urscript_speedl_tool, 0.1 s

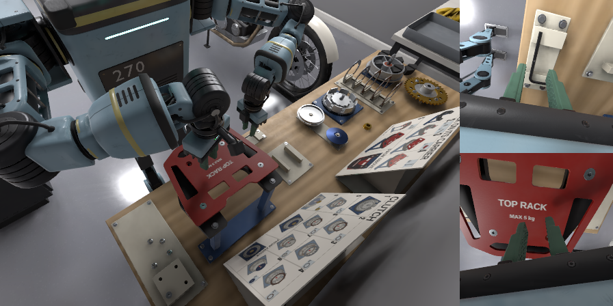R -29 499 323, 0 100 0, -52 0 -85, 28. L 106 710 602, 0 100 -1, 63 -1 -78, 31. Base. Camera 771, 4 82 57, 100 -5 0

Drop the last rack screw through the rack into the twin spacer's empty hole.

speedl(in_tool([0.054, 0.285, -0.009, 0.01, 0.00, 0.04]), a=5) # right
rq_move(191) # right
speedl(in_tool([0.000, 0.000, 0.000, 0.00, 0.00, 0.00]), a=5) # left
rq_move(183) # left
set_base([0.000, 0.000, 0.00])
